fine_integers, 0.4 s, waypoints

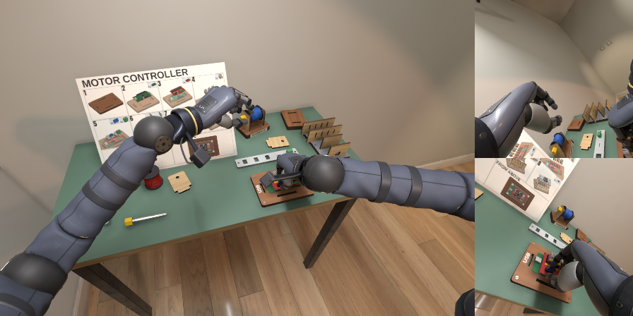R 490 -235 52, 12 0 -99, 99 -7 12, 6, tips 15 33 124, 15 63 125, 7 43 69, -10 40 61, -22 41 55. L 563 -146 242, 35 -68 -65, -29 57 -76, 5, tips 15 -32 124, 15 -62 126, 6 -44 74, -10 -40 66, -21 -39 60. Base. Head -14 46. Camera 129 -19 559, 68 -16 -71, -23 -97 0
48961,-23465,5223,22352,20797,1364,551,1494,3280,12385,1535,6326,12539,657,4336,6882,-1019,4019,6109,-2236,4065,5455,56305,-14611,24201,-6285,26101,-12116,514,1469,-3248,12448,1544,-6151,12570,638,-4373,7401,-981,-4035,6632,-2119,-3939,5996,0,0,0,-2360,7961

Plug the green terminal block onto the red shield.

51401,-25068,8516,22395,20828,1299,1243,1516,2736,12486,1546,6605,12540,659,4349,7231,-1020,4029,6413,-2089,3857,5904,56272,-14638,24156,-6287,26102,-12115,549,1464,-3240,12448,1533,-6133,12564,626,-4344,7333,-984,-4035,6654,-2095,-3945,6006,0,-3,-7,-2356,7961
